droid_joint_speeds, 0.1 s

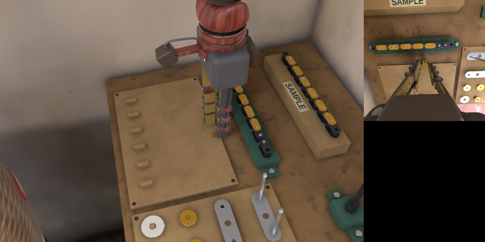R joints 13 23 40 93 0 23 12, 530 -118 802, 0 0 -100, -43 -90 0, 23. Torso joints 245. Base. Camera 249 -407 1281, 37 53 -76, 78 -62 -6

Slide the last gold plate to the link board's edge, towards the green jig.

[-0.08, -0.01, 0.02, 0.02, 0.00, -0.03, 0.08, 0.82, 0.000, 0.000, 0.000, 0.00]
